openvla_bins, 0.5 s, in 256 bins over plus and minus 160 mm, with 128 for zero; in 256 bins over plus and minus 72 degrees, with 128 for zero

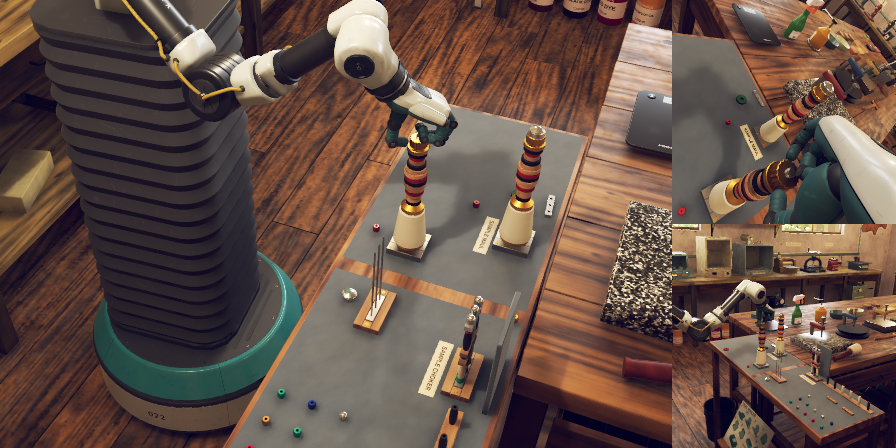R 133 -124 1338, -2 74 67, 98 -12 15, 20, tips 17 22 107, 17 72 108, 7 43 73, -10 40 65, -22 39 57. Base. Camera 1895, 1 -74 -67

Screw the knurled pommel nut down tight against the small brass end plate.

129 128 128 129 88 92 34 128 131 128 128 123 128 128 128 129 128 128 129 129 128 130 128 128 128
